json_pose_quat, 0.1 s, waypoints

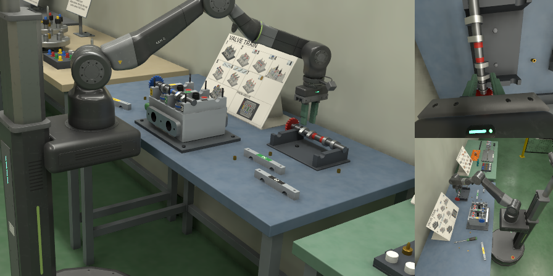R 692 -327 93, 0 0 -100, -100 2 0, 30. Base. Camera -646 -1530 695, 57 74 -36, 81 -59 5
{"arm": {"position": [0.692, -0.327, 0.093], "rotation": [0.001, 0.700, -0.714, -0.001], "gripper": 0.030}, "base": [0.000, 0.000, 0.000]}

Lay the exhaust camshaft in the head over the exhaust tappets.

{"arm": {"position": [0.700, -0.329, 0.059]}}
